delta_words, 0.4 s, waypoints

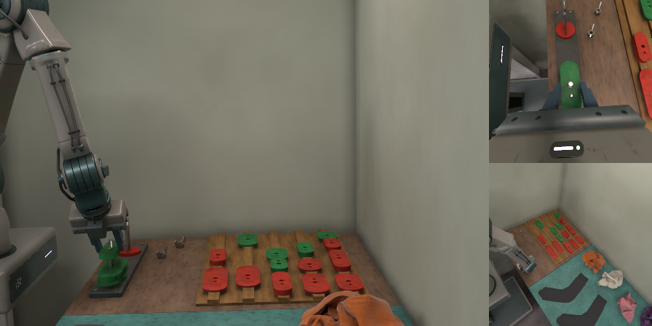R -306 387 1340, 6 82 57, 100 -6 -1, 37. Base. Camera 478, -1 16 99, 100 3 0

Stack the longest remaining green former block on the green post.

R down 33 tipaway 0 close 9 B500500500
